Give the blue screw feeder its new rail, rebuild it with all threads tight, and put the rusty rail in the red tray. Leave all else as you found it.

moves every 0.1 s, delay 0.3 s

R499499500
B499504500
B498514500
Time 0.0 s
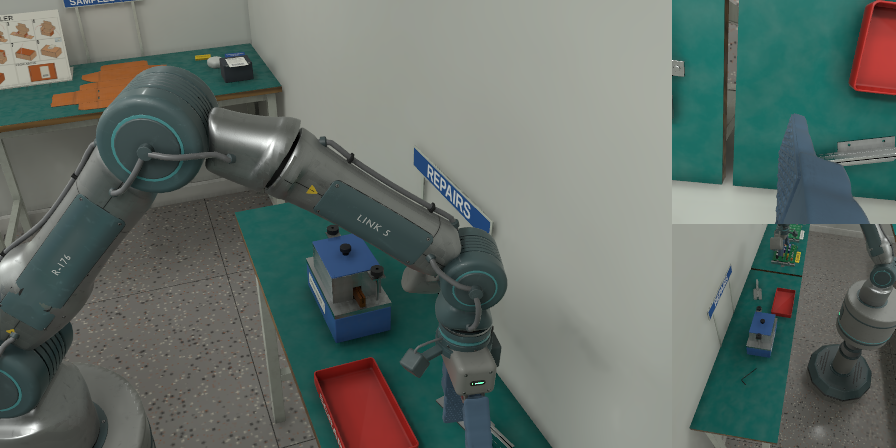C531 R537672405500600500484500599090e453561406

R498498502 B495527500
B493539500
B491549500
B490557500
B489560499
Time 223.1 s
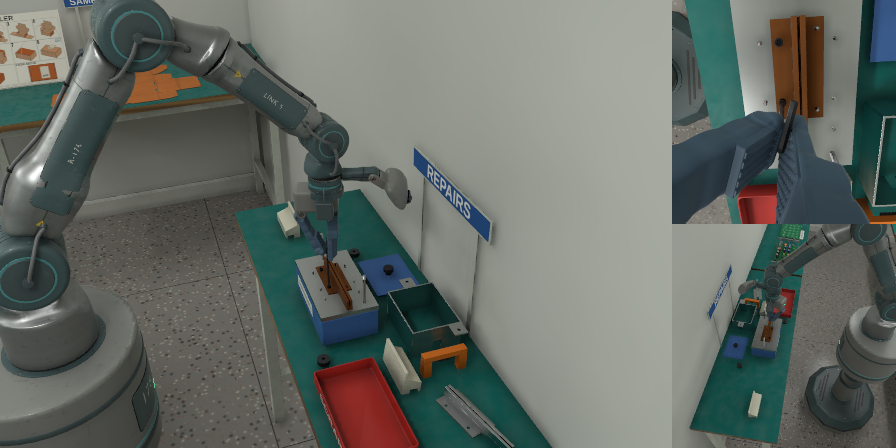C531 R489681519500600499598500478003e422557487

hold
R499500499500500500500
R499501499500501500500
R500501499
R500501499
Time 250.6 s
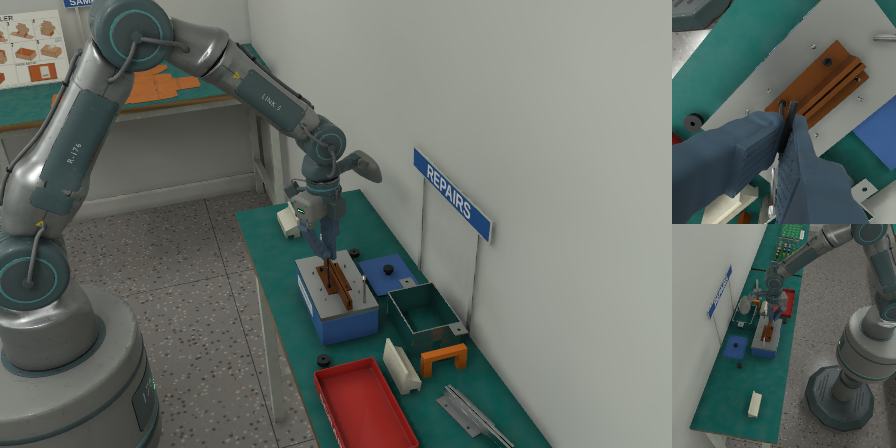C531 R488682519501600500551500586003e422556486

R499499498500442500500
R499499498500442500500
R500499498500442500500
R500499498500442500500
R500499498500442500500
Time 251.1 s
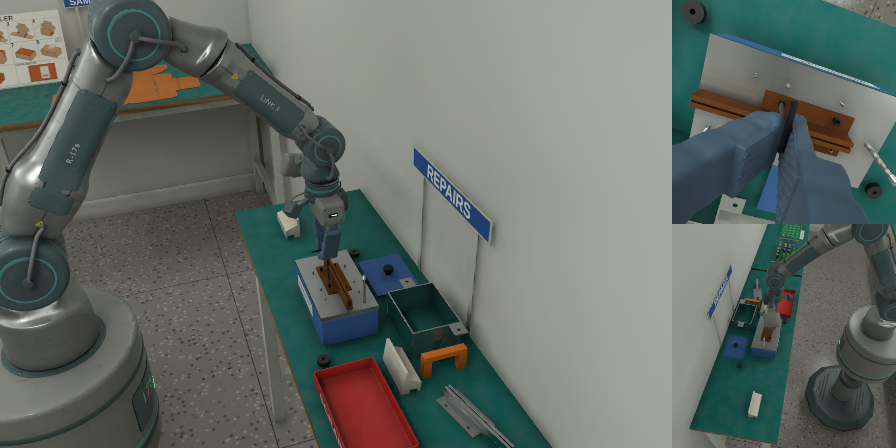C531 R488682518501600501445499584003e421556486

R500499499500442500500
R500499499500442499500
R500499499500442499500
R500499499500442499500
R501499499500442500500
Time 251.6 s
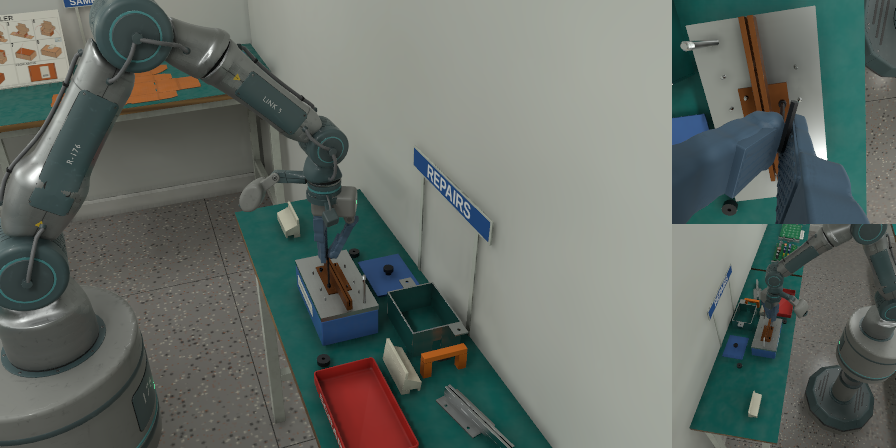C531 R488682518499600502401499489003e422556485

R500499500500442500500
R500499500500442499500
R500499500500442498500
R500499500500446499500
R500499500500467499500
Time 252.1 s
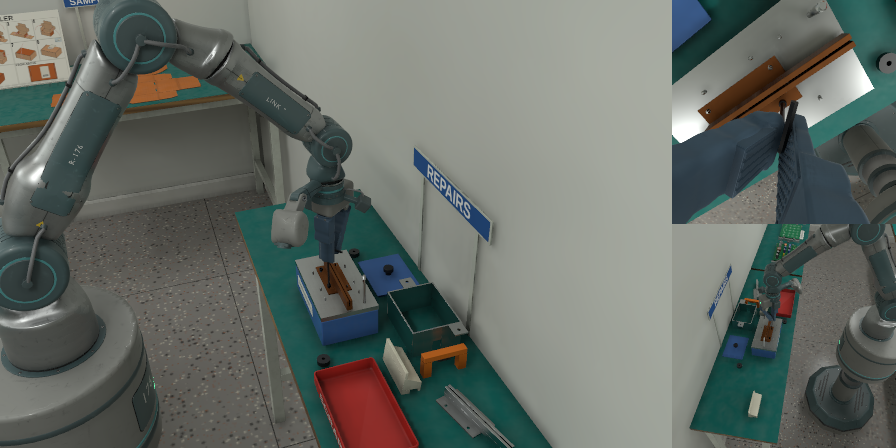C531 R489682518498600500466500406003e423557486

R500499499500489499500
hold
hold
R499496499501503499500
R499494499501506499500
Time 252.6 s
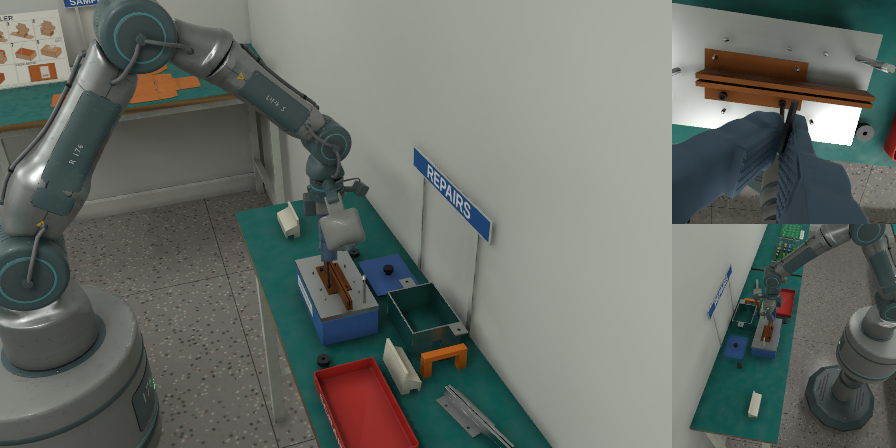C531 R489682518499600499517499401003e423557486

R499494499500512500500
R499496499500520501500
R499498499500535500500
R499499498500550500500
R498498498500557500500
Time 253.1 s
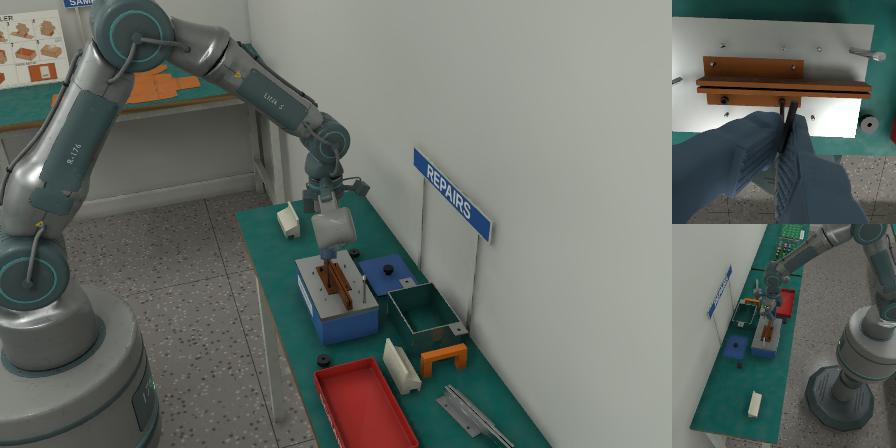C531 R489680518499600500498500400003e422556486

R498498499500558501500
R498499499500558501500
R498499499500558500500
R498499499500558500500
R498498500500558500500
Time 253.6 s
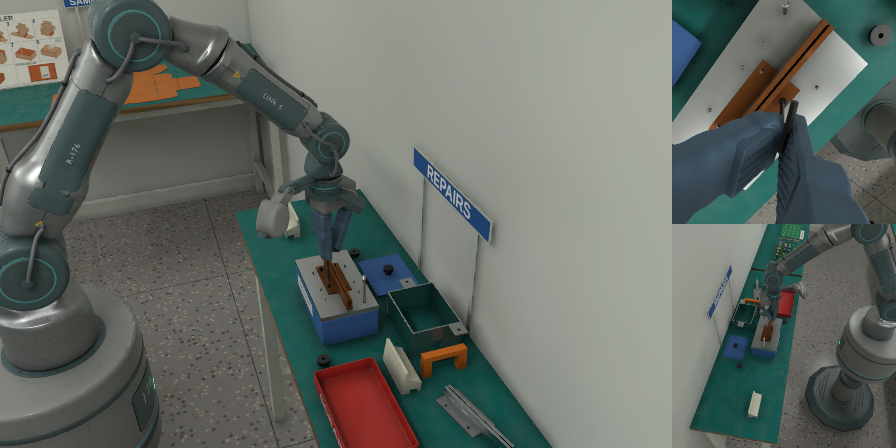C531 R489680518499600501413500451003e422556485

R498499500500559501500
R498499500500559500500
R499499500500558500500
R499498500500558500500
R499499500500559499500
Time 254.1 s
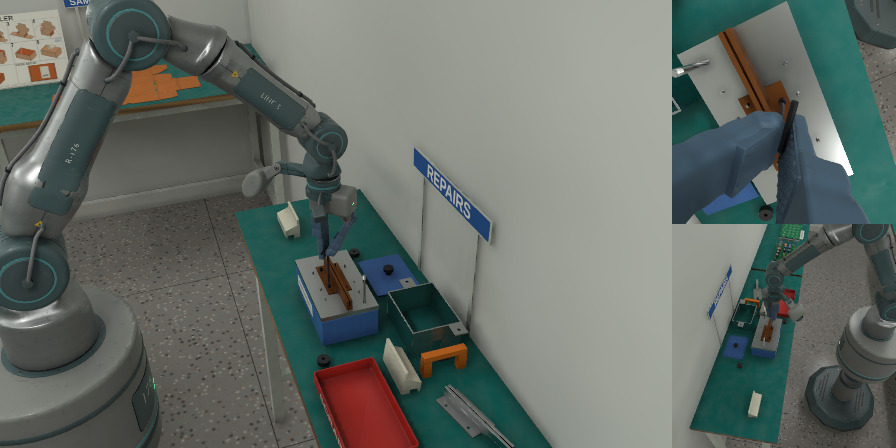C531 R488680518500600501425500566003e421556485

R499499500500559499500
R499498500501558499500
R500498500501558499500
R500499500500559500500
R500499500500559500500
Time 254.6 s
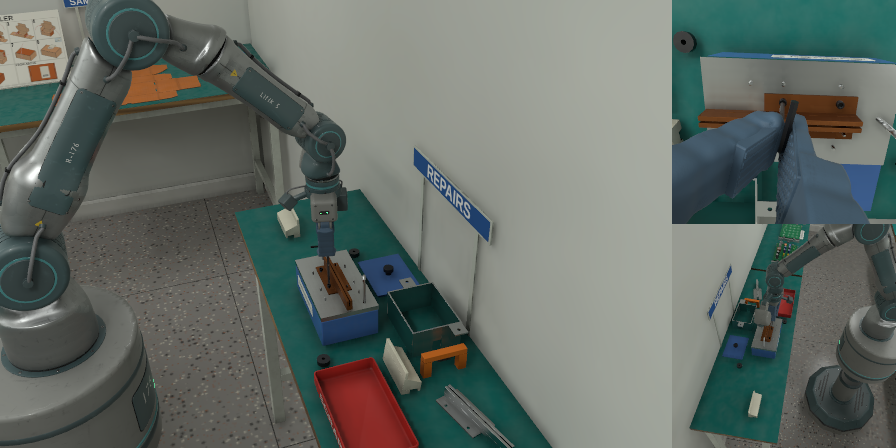C531 R488680519501600501526499597003e421555486

R500499500499559500500
R500498499499558499500
R500498499499558499500
R500498499500556499500
R500499498500545500500
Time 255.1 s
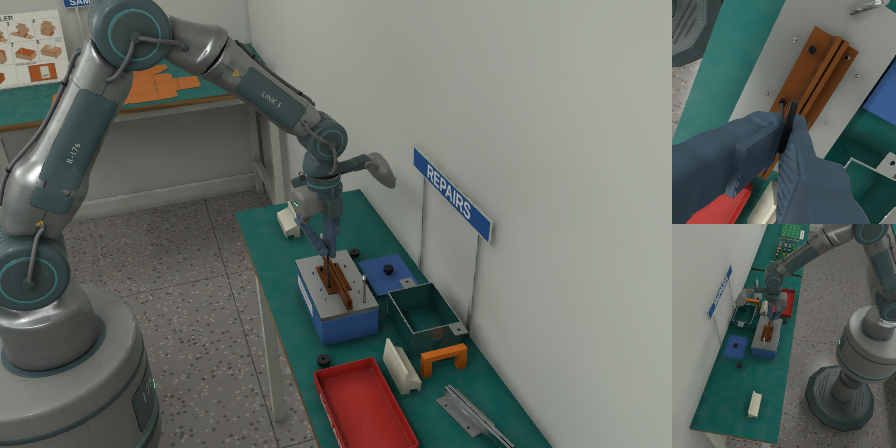C531 R489680519501600499596500530003e421556486

R500500498500531500500
R500499499500516500500
R499499499500505500500
hold
R499499499500500500500
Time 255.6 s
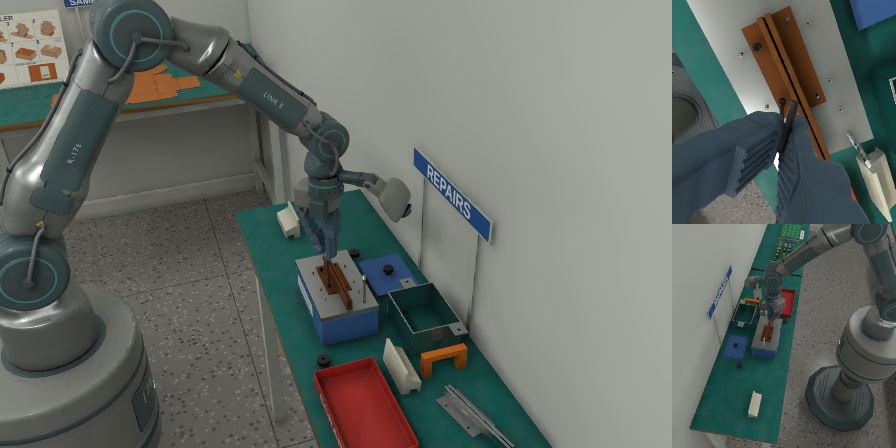C531 R489680519500600499591500459003e422556486

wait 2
R499499499500501500500
R499500500
R500501500
R500501499
R499501499
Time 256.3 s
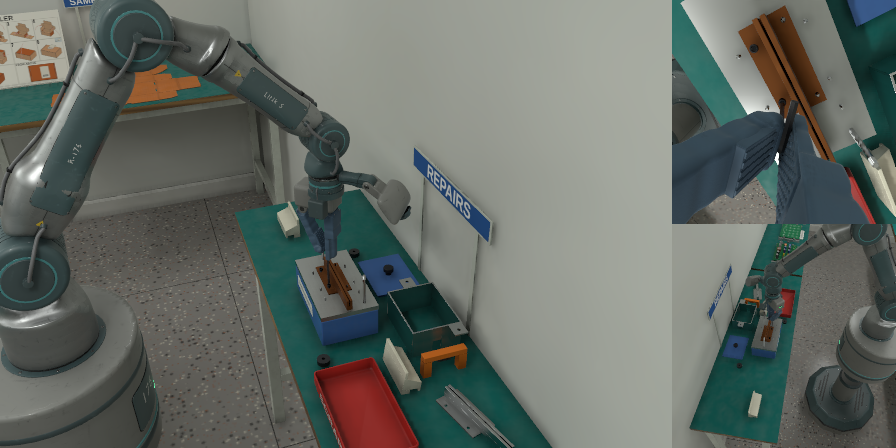C531 R489681519500600499591500458003e422557486

hold
R499500499
hold
hold
R499499499
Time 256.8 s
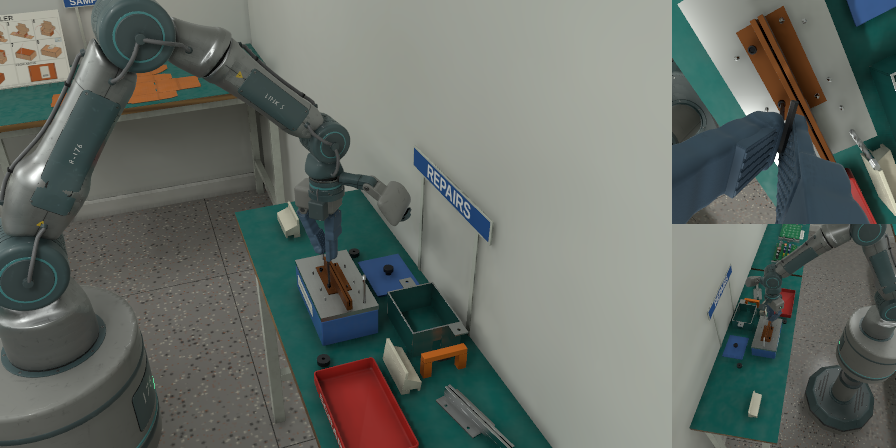C531 R489681519500600499591500458003e422557487

R499497499
hold
R498497499
hold
R499499499
R500500499
hold
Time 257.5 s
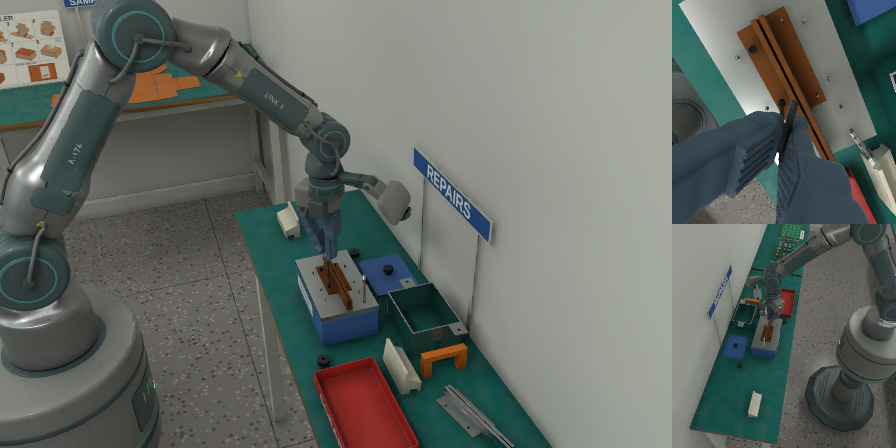C531 R489681519500600499591500458003e422557486

R499500499
R499501499
hold
hold
hold
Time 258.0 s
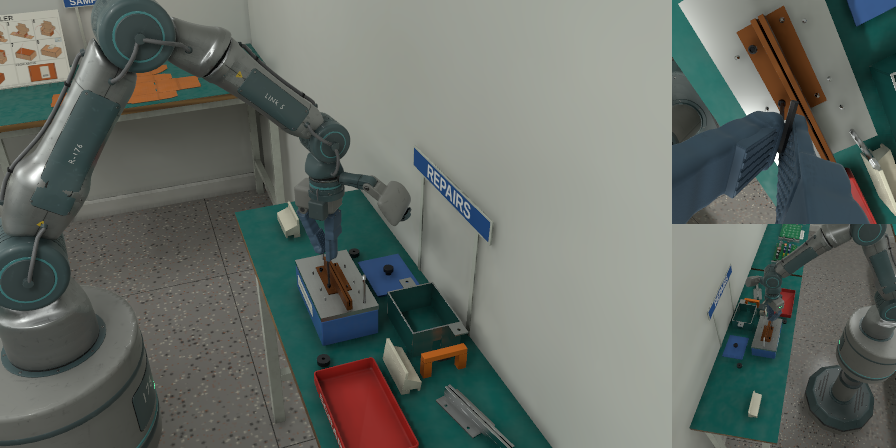C531 R489681519500600499591500458003e423557487

R499499499500476500500
R498499500500453500500
R498499500500445500500
R498499499501444500500
R498499499501444500500
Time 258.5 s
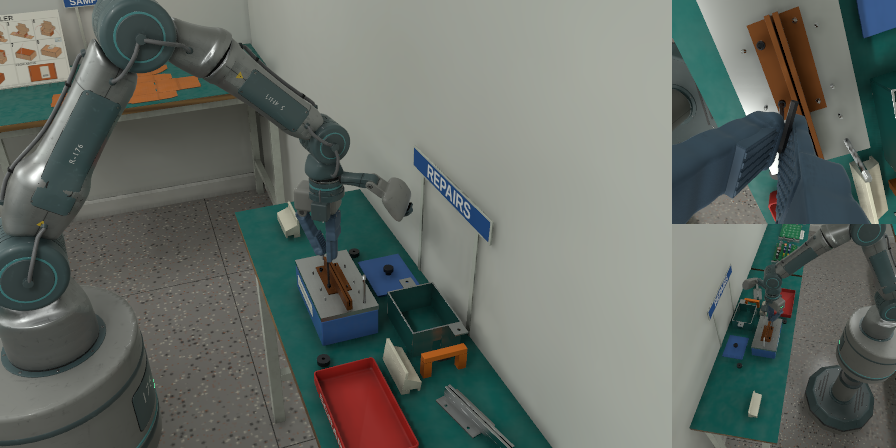C531 R489682519500600498600500491003e422557487

R498499498501444500500
R498499498500444500500
R499499498500444500500
R499499499500444500500
R499499498500445500500
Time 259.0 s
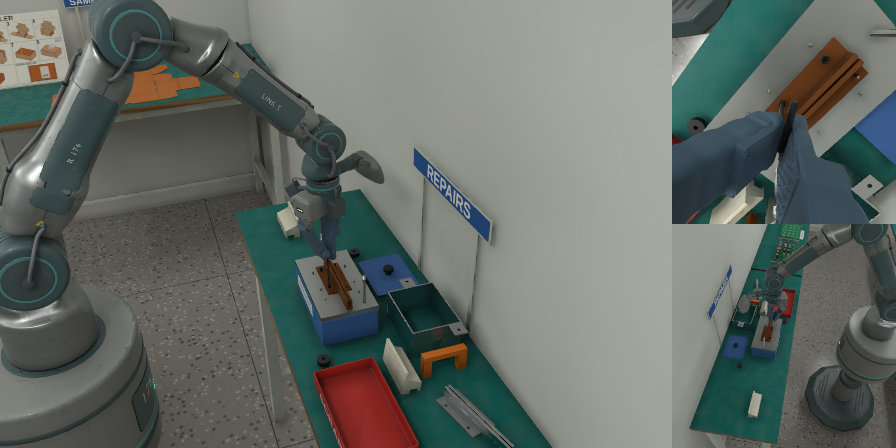C531 R488682519502600500546500589003e421556486

R499499498500445500500
R500499498500444500500
R500499498500444500500
R500499498500444500500
R500499499500444500500
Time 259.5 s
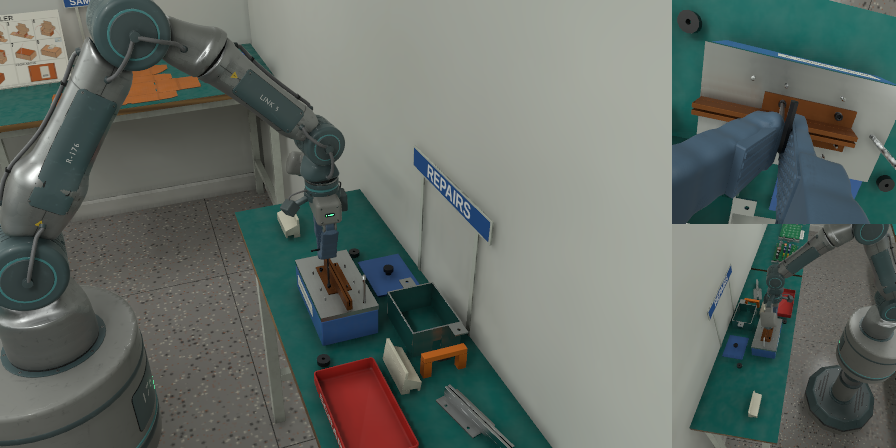C531 R488682518501600501445500583003e421556486

R500499499500444500500
R500499499500444500500
R500499499500444500500
R500499498500445500500
R500499499500445500500
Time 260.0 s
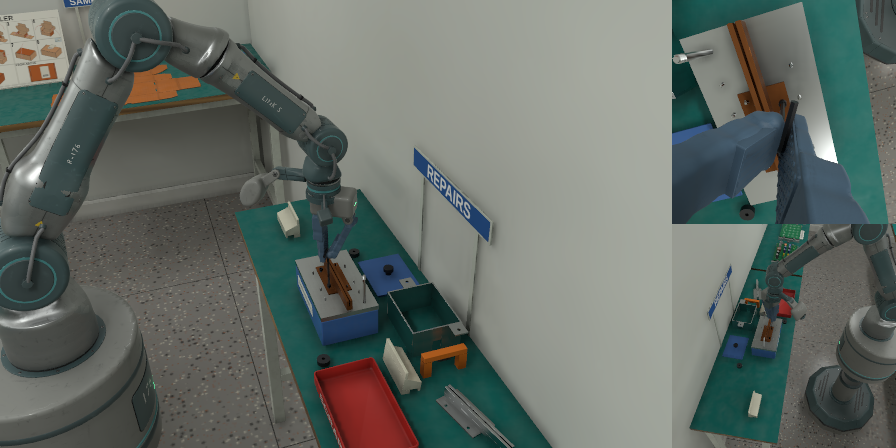C531 R488682518500600501400500503003e422556486

R500498499500444499500
R500498499500448499500
R500498499500468499500
hold
hold
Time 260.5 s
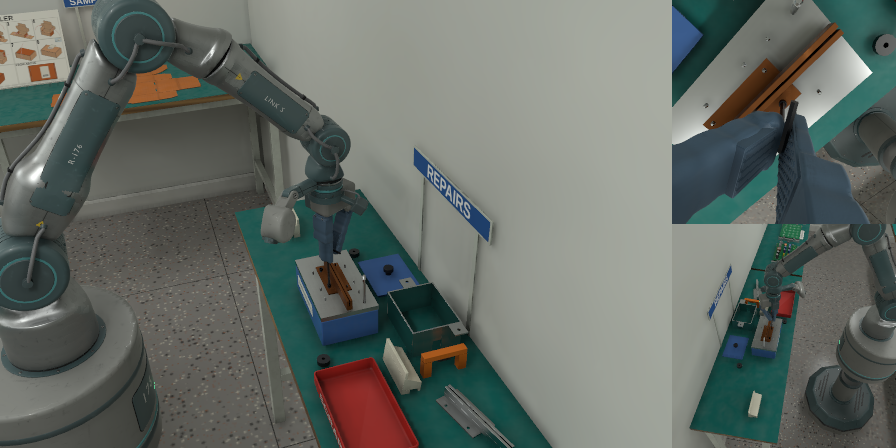C531 R489682518499600500447500415003e423557486

R499499499
hold
R499497499500503500500
R499495499500506500500
R499495499500511500500
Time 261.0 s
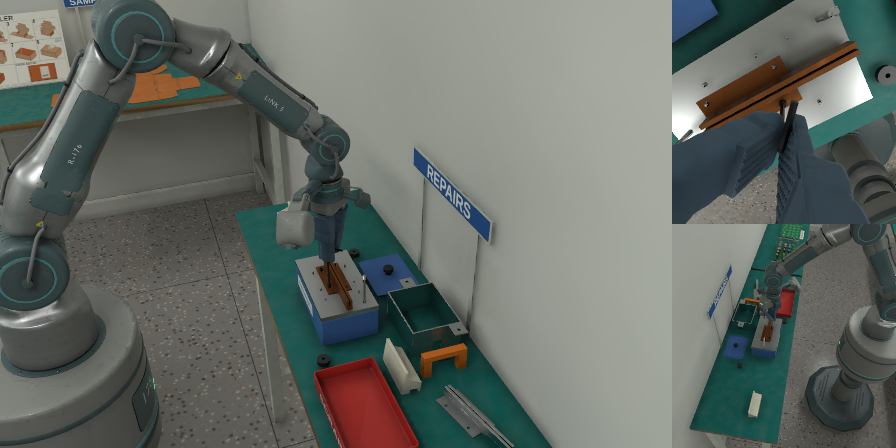C531 R489682518499600500455500411003e422557486

R499496499500519500500
R499497499500536500500
R498498499500550500500
R498499499500556500500
R498499500501558500500
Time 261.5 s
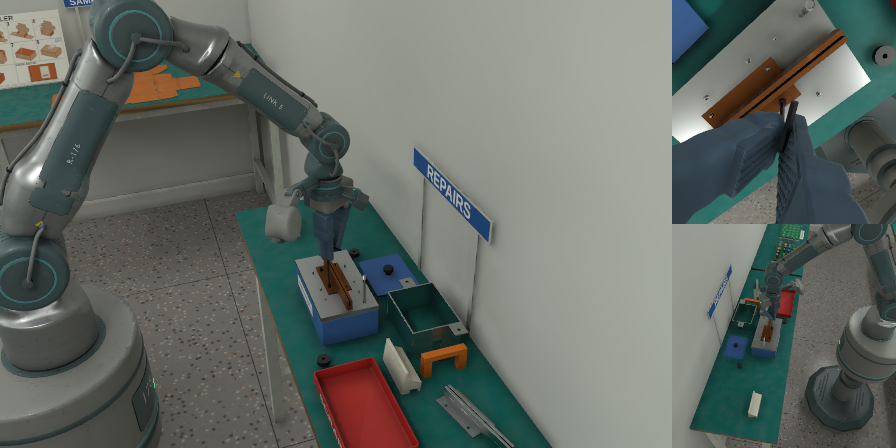C531 R489680518499600500420500439003e422556485

R498499500501558500500
R498499499500558500500
R498499500500558501500
R499499500501556500500
R499499500501545500500
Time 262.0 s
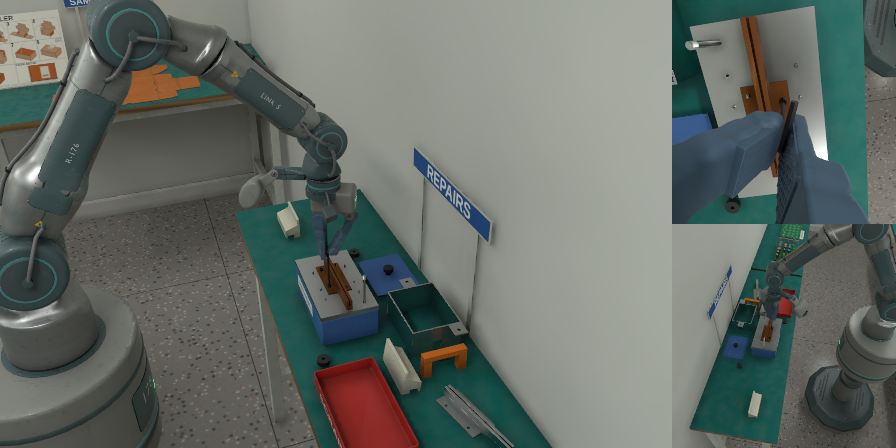C531 R488680518500600501410500544003e421556485

R499499499500530500500
R499499499500516500500
hold
hold
R499498499500500499500
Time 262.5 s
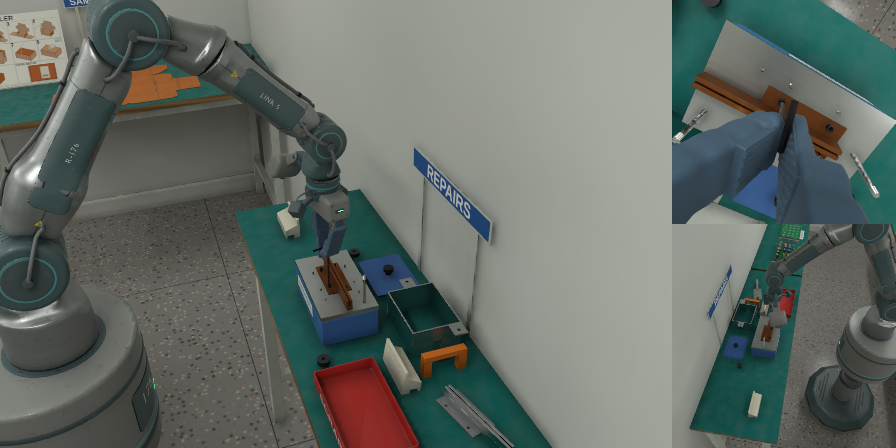C531 R488680519500600501451499587003e421556485

hold
hold
R499500499
R499501499
R500501499
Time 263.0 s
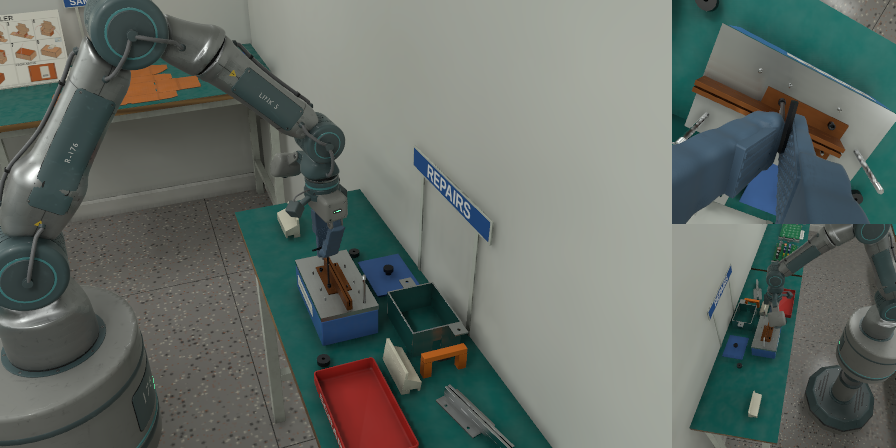C531 R488680519501600501452500588003e421555485

R500501499
hold
R499500499
R499500499
hold
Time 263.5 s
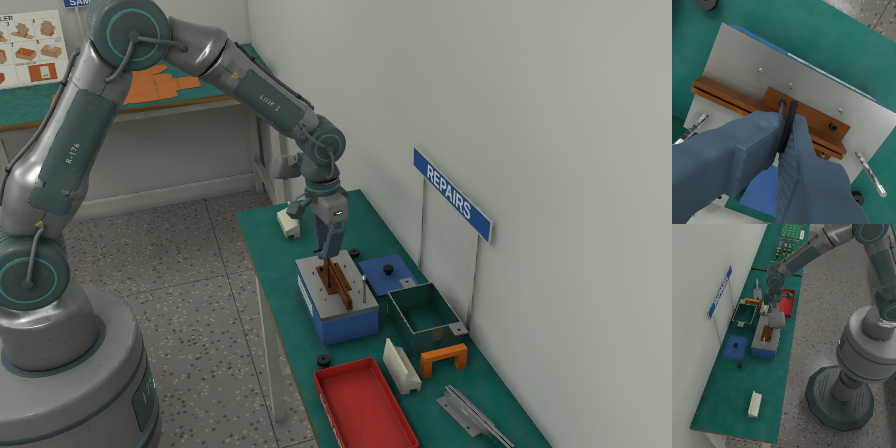C531 R488681518501600501452499588003e421556486

hold
R499499499500476500500
R499499499500452501500
R499499498500443501500
R500499498500443500500
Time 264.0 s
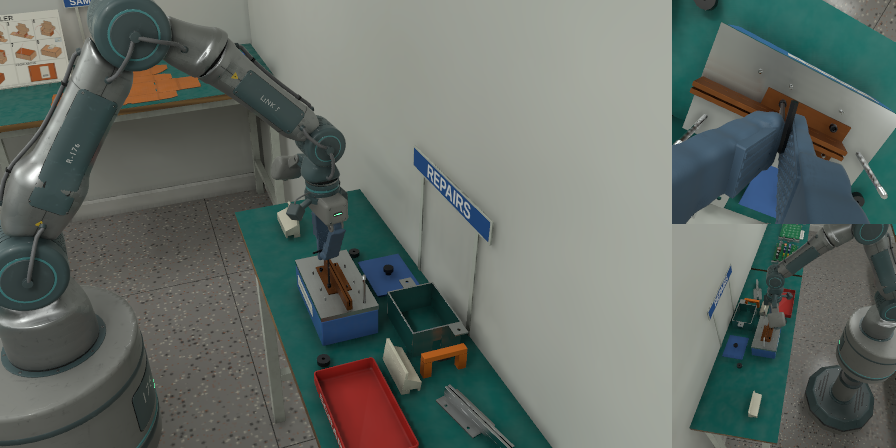C531 R488682519501600501440500580003e421556486

R500499498500444500500
R500498499500444500500
R500498499500443500500
R500499499500443500500
R500499499500443500500
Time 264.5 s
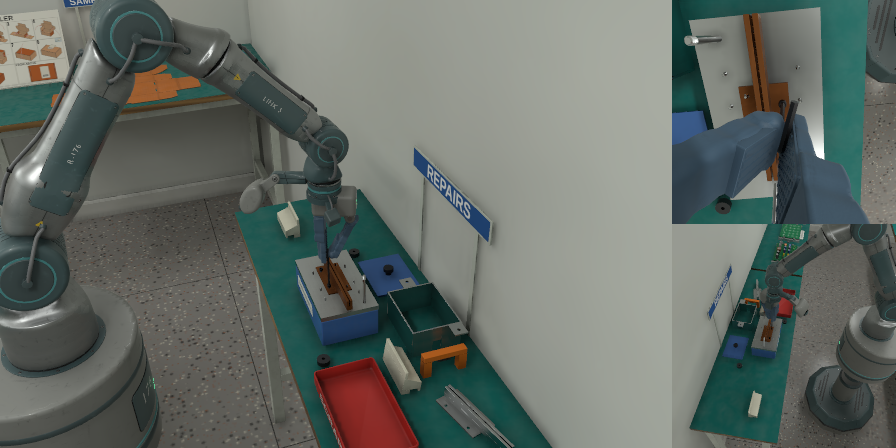C531 R488682518499600501401499484003e422557486

R500499499500447499500
R500499499500467499500
hold
R499498499500498500500
hold
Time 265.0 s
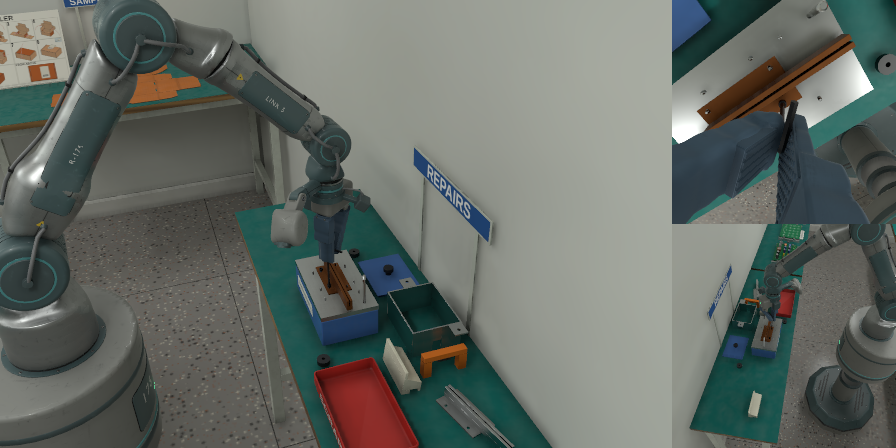C531 R489682518499600500454499411003e423557486

hold
R499498499500499500500
R499496499500498500500
R499495499500497500500
R500492500
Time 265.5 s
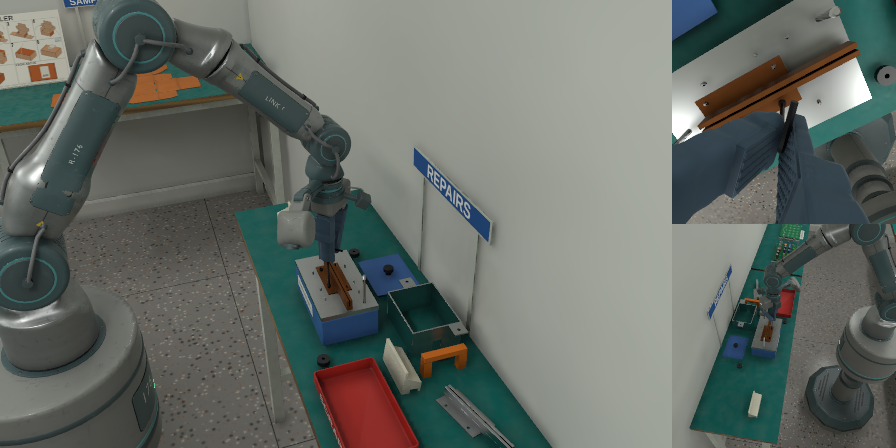C531 R489682518498600500456499410003e423557486

R503480501500505500500
R507469501500514500500
R512477502500525500500
R517492504500533500500
R520502505500537500500
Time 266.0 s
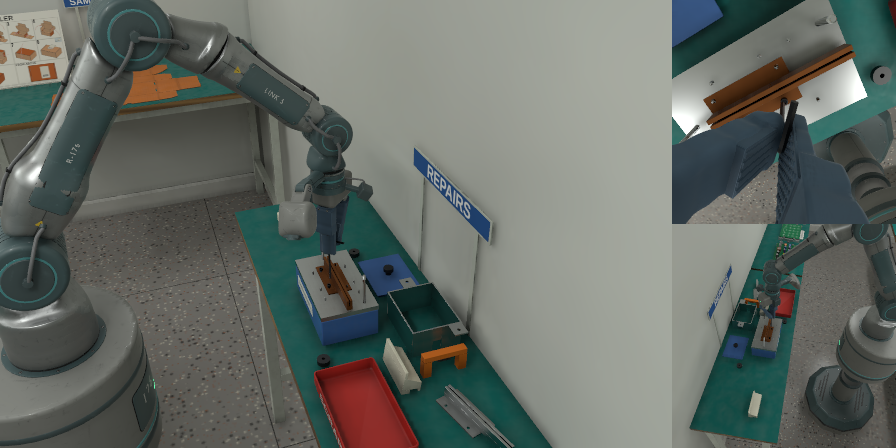C531 R491674519499600500450499413003e420555485

R520503506500538499500
R519503505500538499500
R519503505501537499500
R519503505501537500500
R519503505500537500500
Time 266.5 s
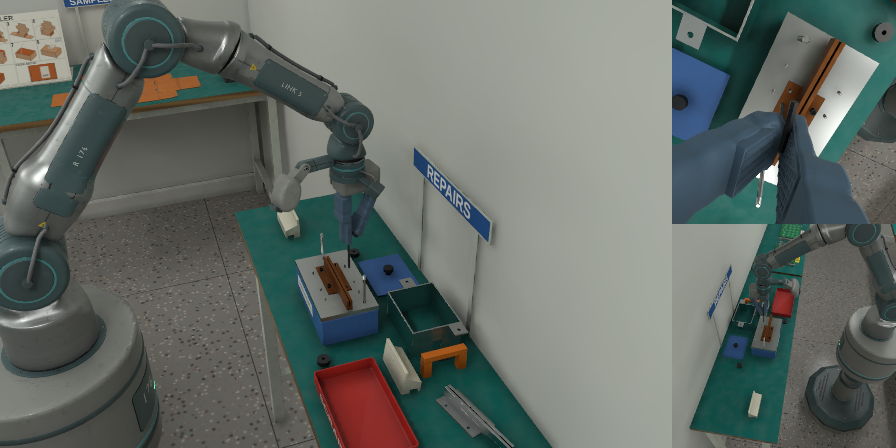C531 R501673521499600500406499465003e427560487

R520503505500538499500
R520503505500538499500
R519503504500538499500
R519503504500537499500
R519503505501537499500
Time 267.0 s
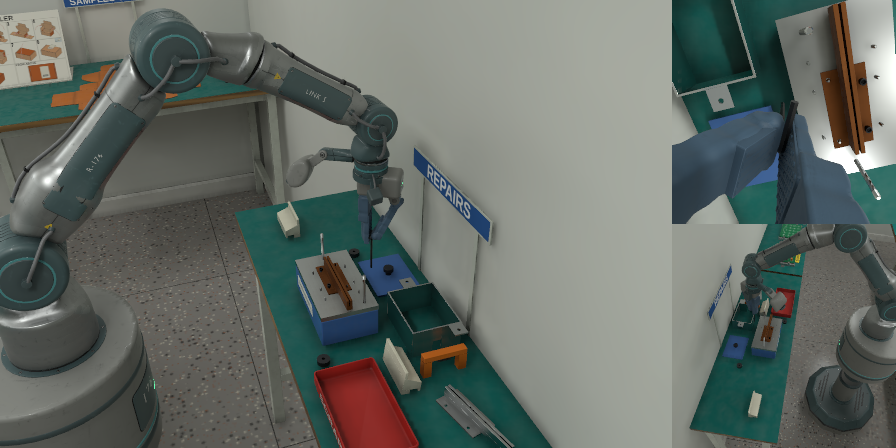C531 R512675525499600501406499535003e435567490

R519503505501538499500
R519504505500538499500
R519506505500536499500
R516516504500530500500
R511524502500522500500
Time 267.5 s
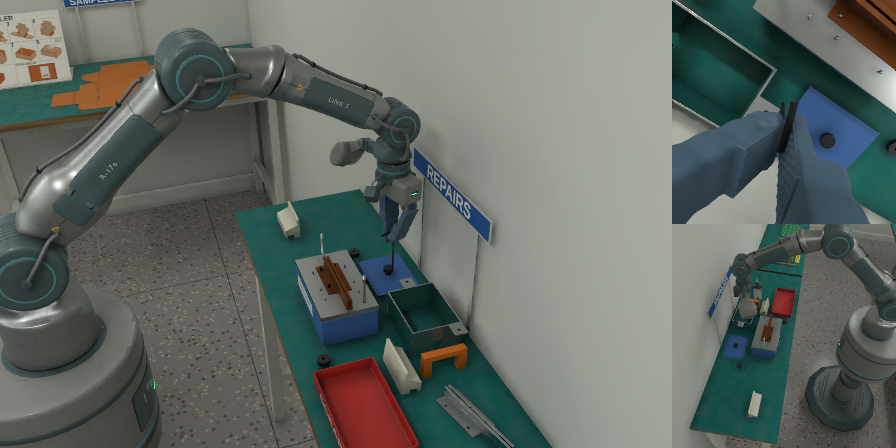C531 R523678528500600500453500588003e442576492

R505518500500512499500
R501505499
R498498499501500499500
hold
hold
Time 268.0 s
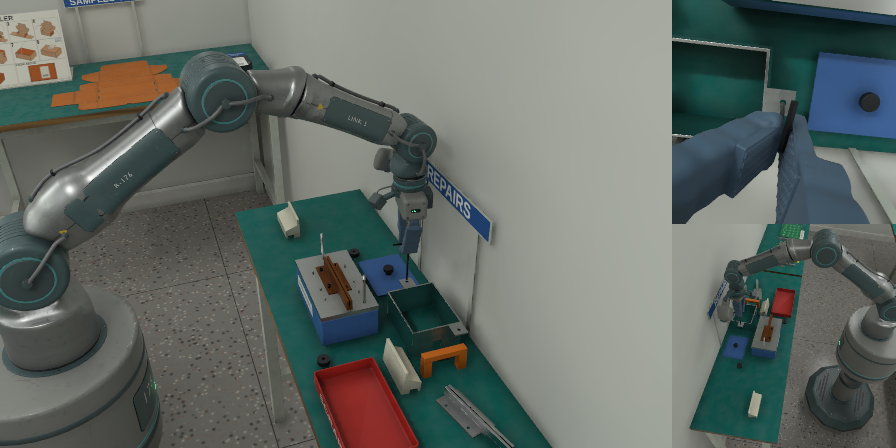C531 R529686529501600500486500599003e448584494

hold
R500499499
R500500499
R500502499
R499503499
R499503499
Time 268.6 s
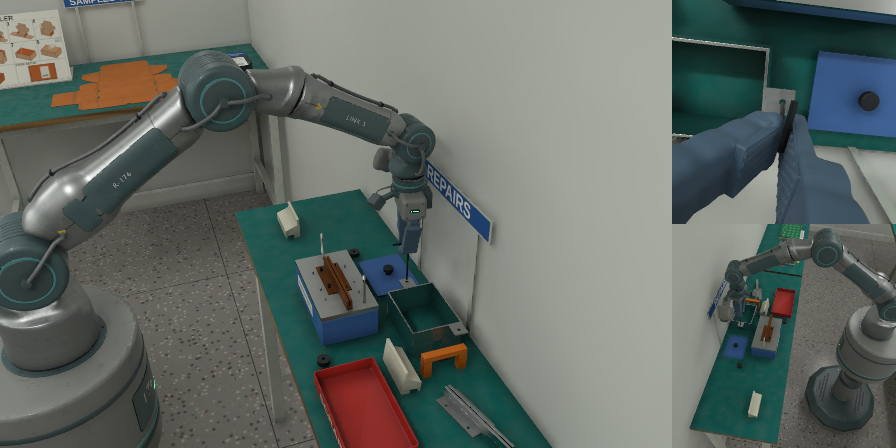C531 R529687529501600500486500599003e448584494

R499503499
R499502499
hold
hold
hold
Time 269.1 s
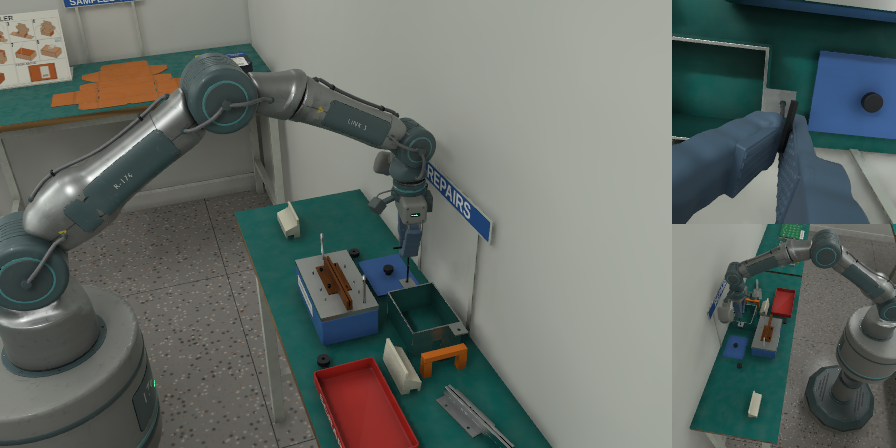C531 R529689529501600501486500599003e449585494

hold
R499509499
R499519499
R499524499
R499521499
R499519499
R499515499
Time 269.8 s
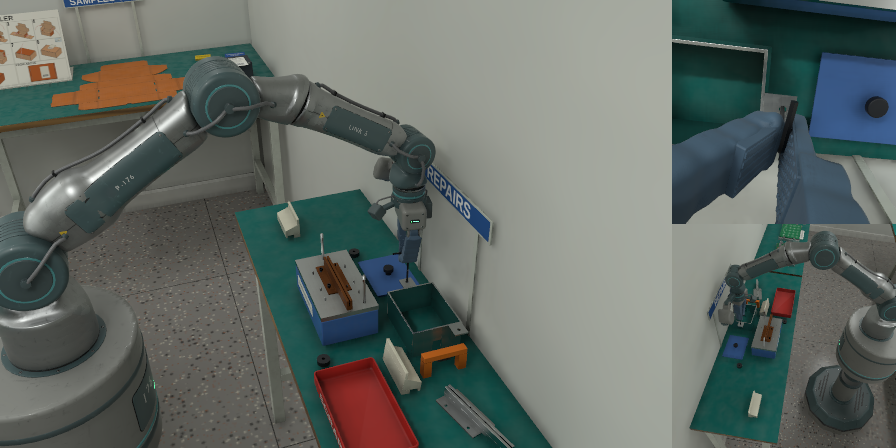C531 R529695529501600500486500599003e450588495

R499510499
R499504499
R499500499
hold
hold
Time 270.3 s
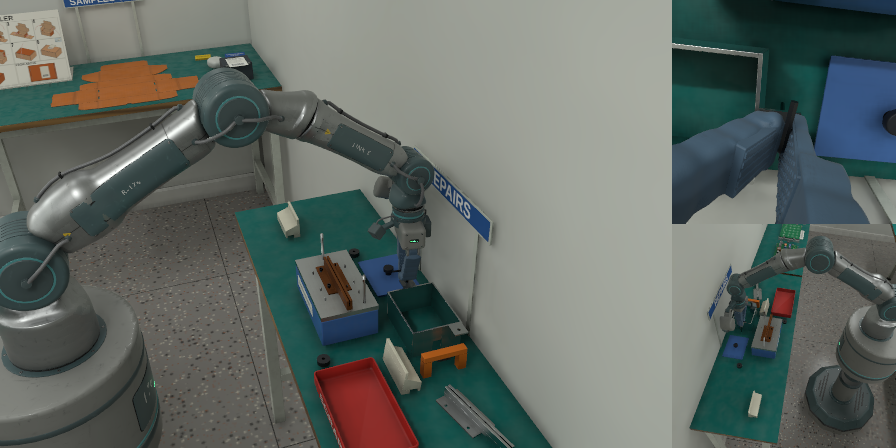C531 R529704529501600501486500599003e452591496

R499499499
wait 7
R499498499500500500510
hold
hold
hold
hold
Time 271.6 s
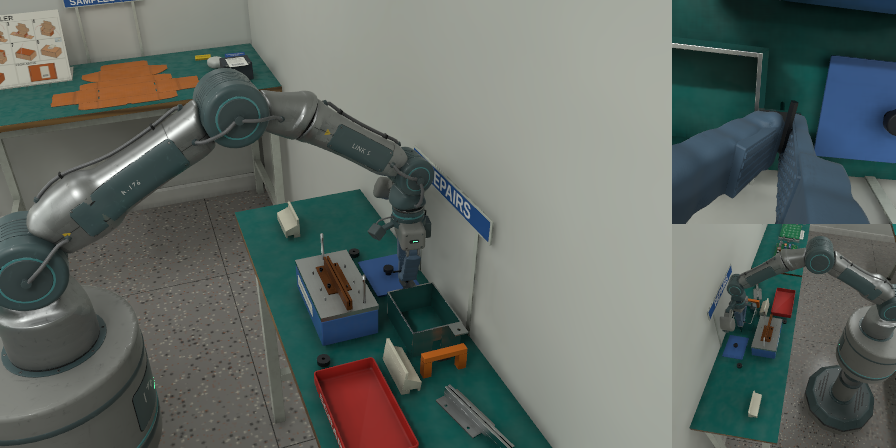C531 R529704529501600500486500599003e452591496

hold
R499499500
R499497502
R499487501
R499474500
R498462499
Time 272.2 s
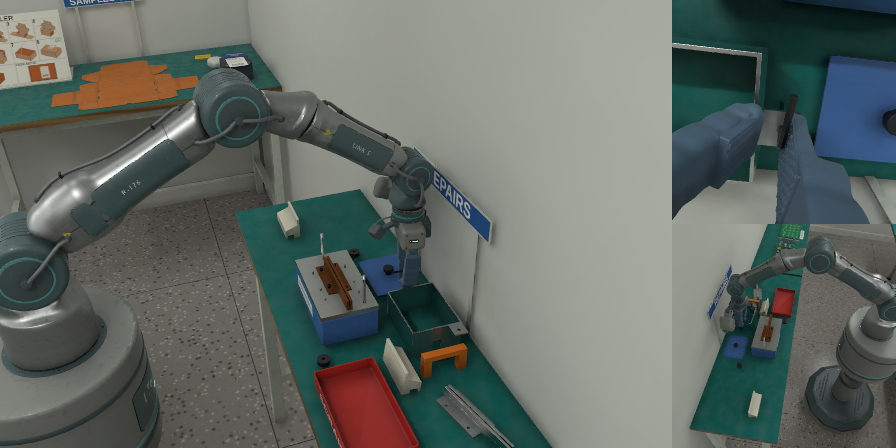C531 R529704530501600500486500599016e452592496

R493458498500500500503
R475466496500501500500
R457479494500505501505
R451490493500518501500
R457496494500531501500
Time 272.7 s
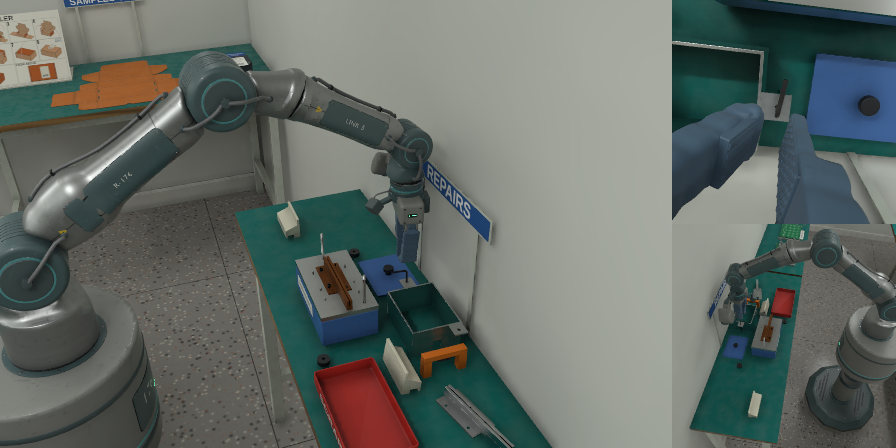C531 R525686529501600501487500599016e445580494

R467499495499537501500
R474499496499539501500
R479499497500540500500
R480499497500540500503
R481499497500539500500
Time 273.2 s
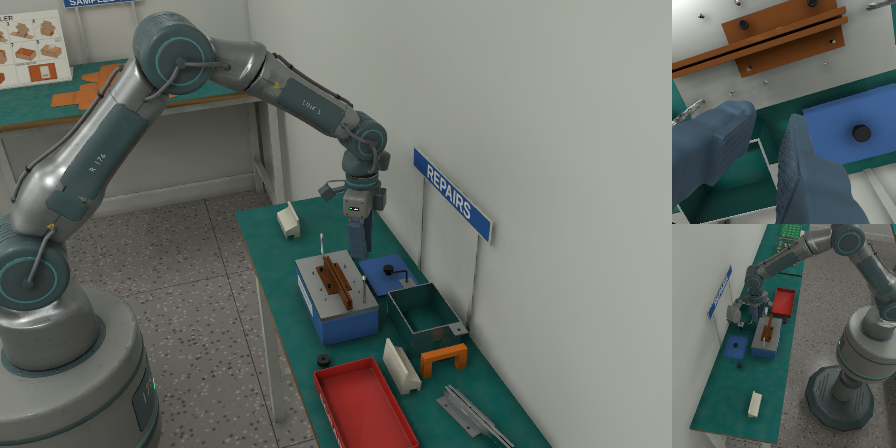C531 R504684527500600500540500591021e433566492

R482502497500538500500
R485513497500532500500
R488522497500524500500
R494516498500513500500
R497505499
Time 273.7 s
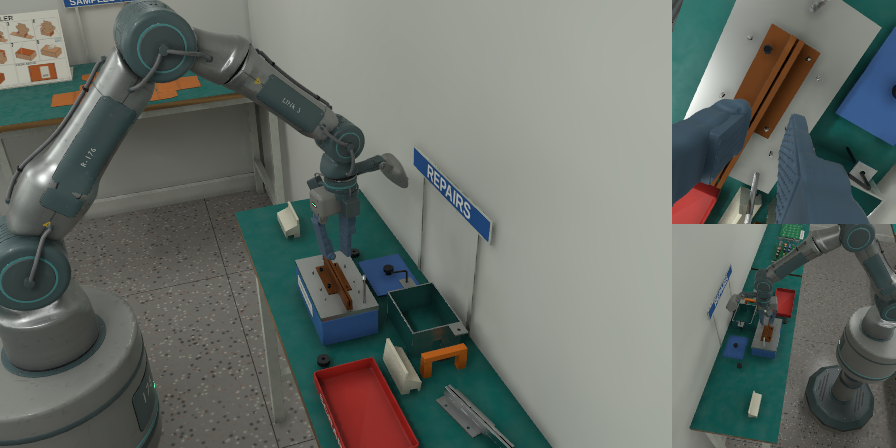C531 R494688526500600500592500539024e428563491

hold
R499498499
R500499499
R500507499
R499515499
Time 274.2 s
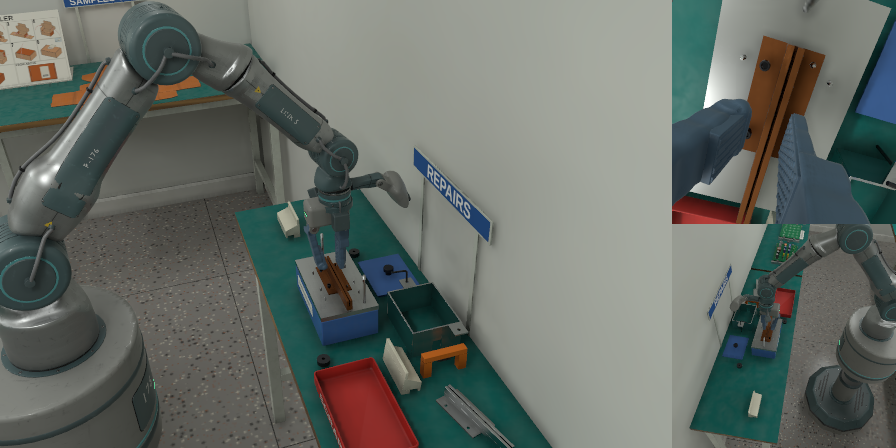C531 R493691526500600500595500532024e429564492

R499518500
R499515499500500501491
R498508499
R497501498
hold
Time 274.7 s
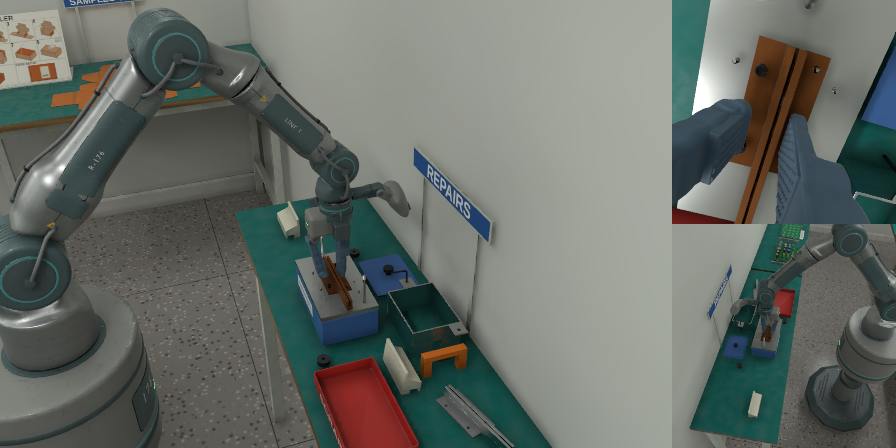C531 R493699526499600500595501532016e433567494

hold
R499499499
R499499499500500500493
R499499499
hold
hold
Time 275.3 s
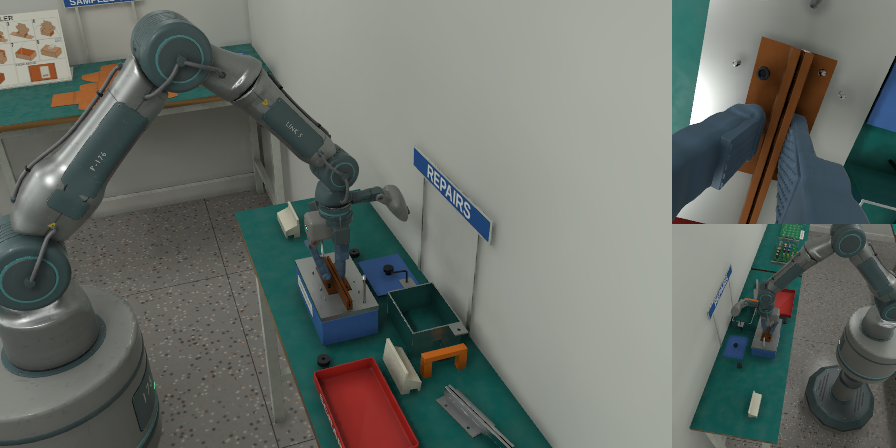C531 R492699526499600500595501532015e433567494

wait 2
R499498499500500500490
R499496499
R499494499
R500492499
R500493499
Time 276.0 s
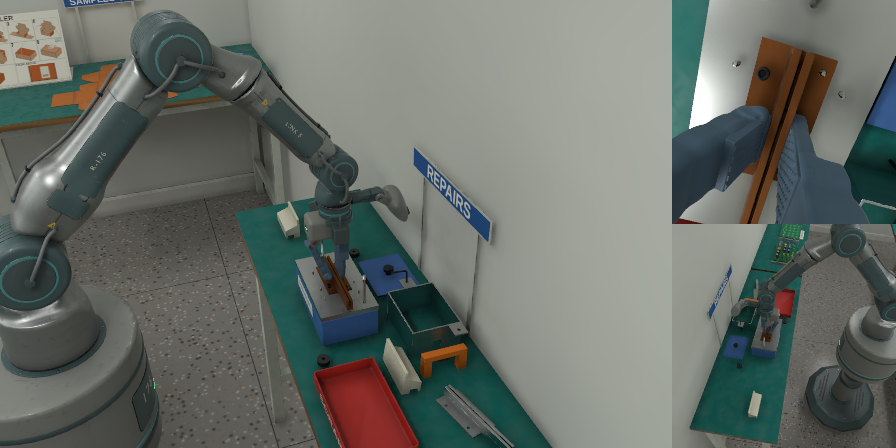C531 R492699526500600500595501532011e433567494

R499495499
R499495499
hold
hold
R500483499
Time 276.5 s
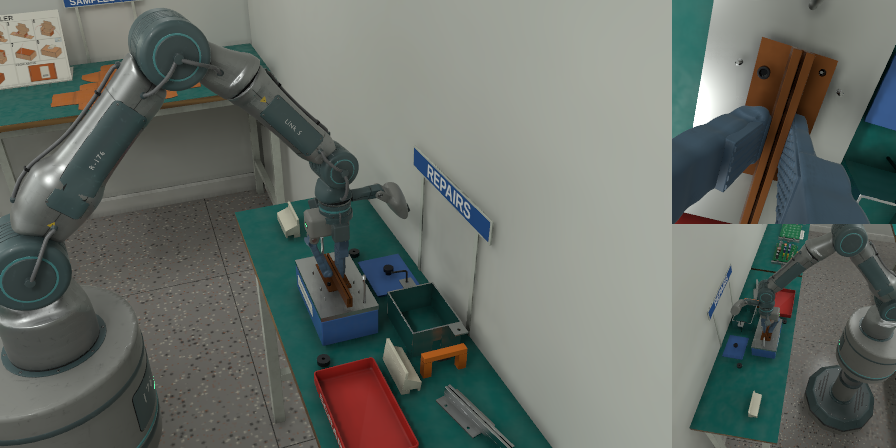C531 R492698526499600500595501532011e432566494

R500468499
R499456499
R497453500
R493455508500501500500
R488461518500502500500
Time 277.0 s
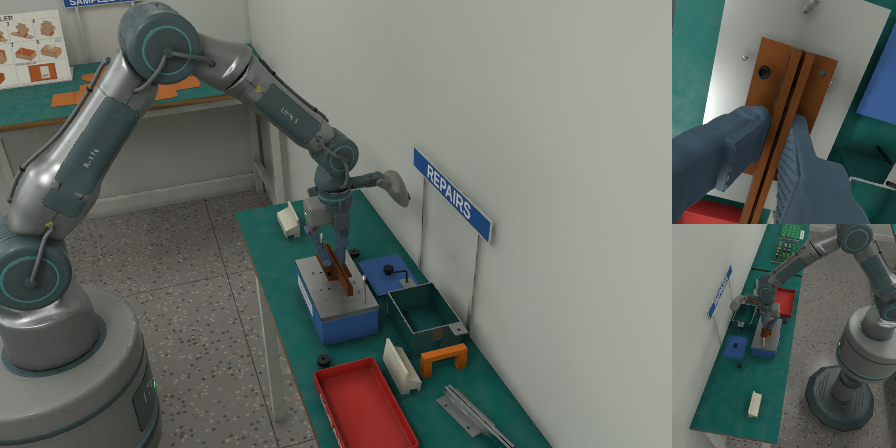C531 R492686526500600500595500532011e427561491

R483472528500504500500
R478483535500505500500
R475492538500505500500
R475495539500505500500
R475497538500506500500
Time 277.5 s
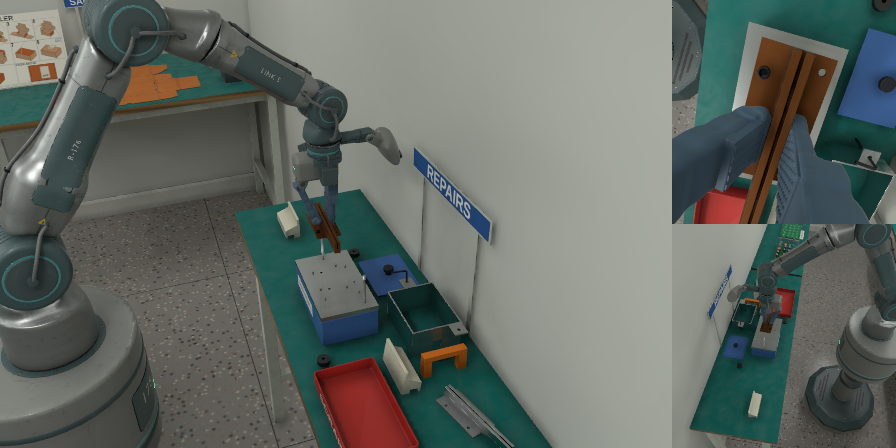C531 R485669538500600500596500527011e417556492

R475498538500506500500
R475499539501506500500
R475502538501505500500
R477511535500505500500
R480521531500504500500
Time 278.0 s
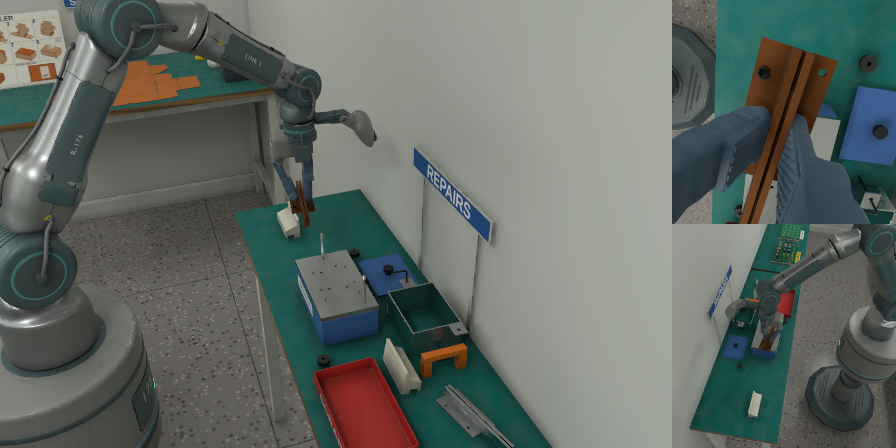C531 R472669560500600500599500516011e412557502

R486532521500503500500
R491539511
R496543504501501500500
R498544500
R499544498
